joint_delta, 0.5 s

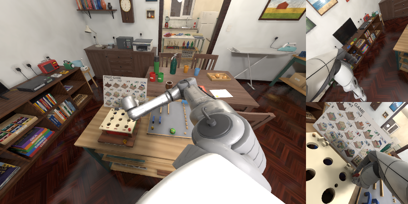R joints 51 58 -77 115 29 -93 113, 612 -317 123, -2 -10 -99, 76 -65 5, 2, tips 16 38 134, 18 64 135, 7 48 71, -11 36 72. L joints 119 129 -87 132 -86 84 -137, 353 420 492, -1 0 -100, -97 -26 1, 104, tips 9 10 133, 25 -112 135, 6 -113 135, -11 -113 131. Torso joints 793. Base. Head -42 42. Camera 116 -54 719, 55 -50 -67, -67 -74 0

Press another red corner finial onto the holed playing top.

R500504503506503495500498t502516495i502484494m500500500r500500500 L501502501501501501500500 B500500500
